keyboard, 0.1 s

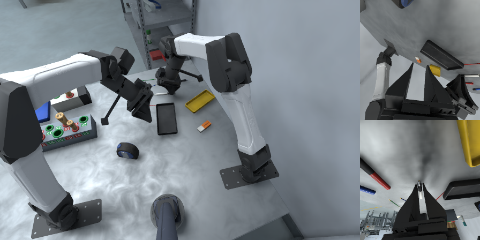R -37 620 585, -38 92 -8, 24 1 -97, 13. L -113 532 377, 70 70 -10, -22 35 91, 31. Camera 634, 0 82 57, 100 0 0

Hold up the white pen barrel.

R> x3
